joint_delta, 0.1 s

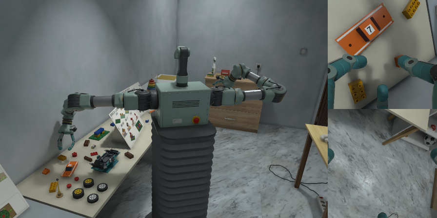R joints 88 101 -62 134 -99 86 -128, 346 -380 393, 51 30 -81, 70 -69 19, 142, tips 0 -82 147, 71 41 147, -71 41 147. L joints 88 83 -121 70 -129 108 118, 206 707 120, -55 14 -83, -79 23 56, 52, tips 0 34 147, 29 -17 146, -29 -17 146. Torso joints 427. Base. Camera -1171 347 901, 91 -19 -37, -20 -98 2

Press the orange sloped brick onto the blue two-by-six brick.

L483532497483489432442499t500500500i500499500m500500500 B500500500
